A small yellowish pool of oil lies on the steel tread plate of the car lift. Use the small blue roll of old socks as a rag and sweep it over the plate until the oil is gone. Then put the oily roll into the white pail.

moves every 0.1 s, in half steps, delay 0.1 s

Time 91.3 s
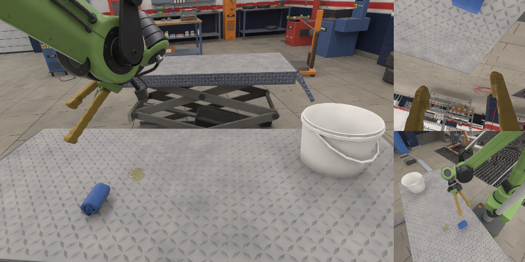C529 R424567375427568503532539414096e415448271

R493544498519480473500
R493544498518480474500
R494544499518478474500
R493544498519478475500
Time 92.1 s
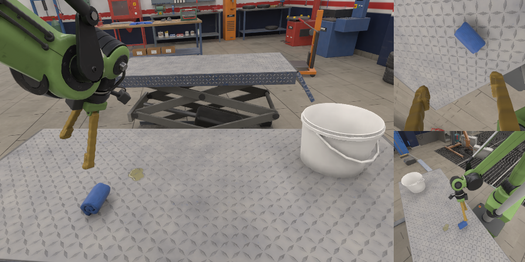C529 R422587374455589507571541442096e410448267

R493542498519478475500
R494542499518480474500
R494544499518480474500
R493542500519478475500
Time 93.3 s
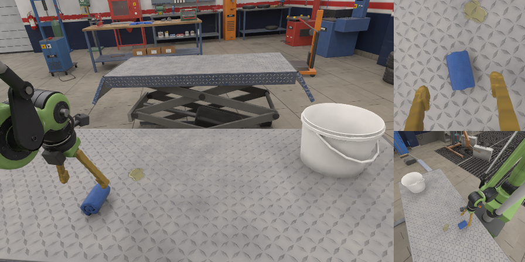C529 R420611377493595532599510490096e408448273

hold
hold
R496500501
R497504502
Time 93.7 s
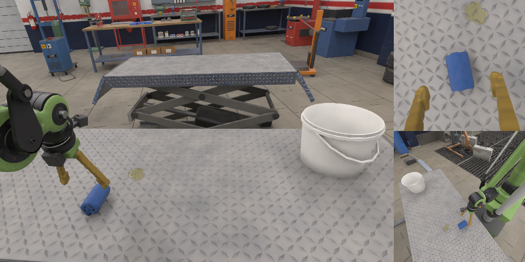C529 R420611377493595532599510491096e408448273

R496522505
R496540511
R493558518500498500500
R492566519
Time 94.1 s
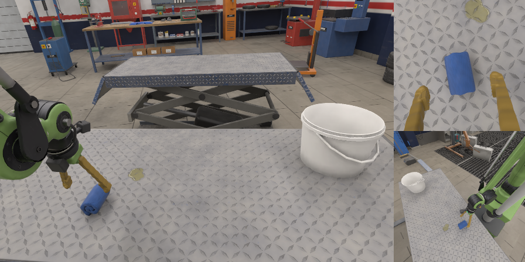C529 R419619379493594532599510491096e409451285

R493564520
R495556519499500498486
R495544514
R496532511
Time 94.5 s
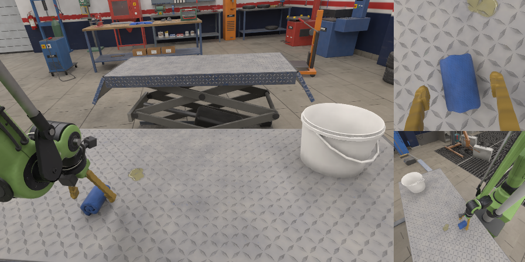C529 R419632383494594533599510492094e411458303

R496516505
hold
hold
R497498500500500500460
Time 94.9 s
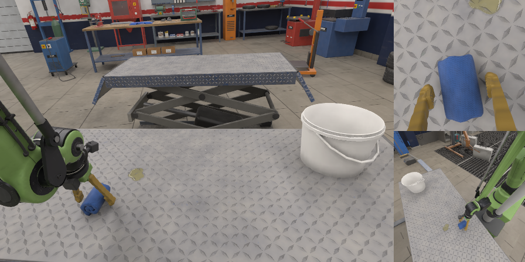C529 R418634384494594532599510492082e412460306

R498500501500500500460
R497500500500500500460
R497498500500500500460
R497498500500500500490
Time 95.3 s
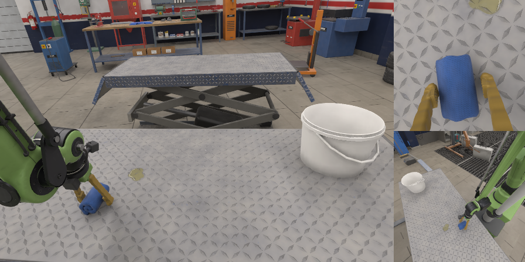C529 R418634384493594532599510492066e412460306

R497500500500500500490
R498500501499500498490
R498500501499500498490
R497500500500500500490
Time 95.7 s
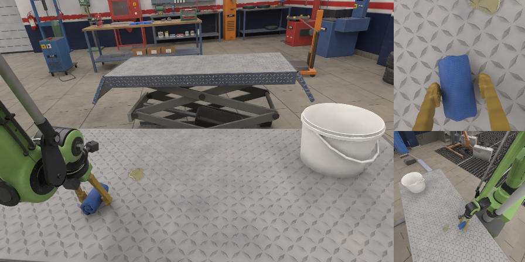C529 R418634384494595532599509492058e412460306

R497500500500500500490
R497498500500500500490
R497498500500500500490
R499500498500500500490
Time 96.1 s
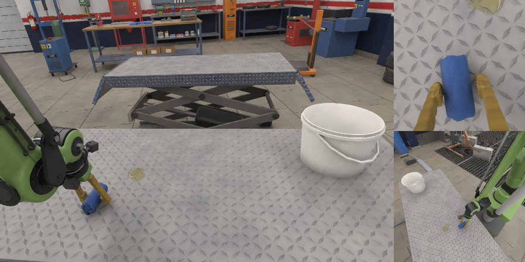C529 R418634384494594532599510492051e412460306

R497500500500500500490
R498498501500500500490
R498500501500500500490
R500496503500502500490
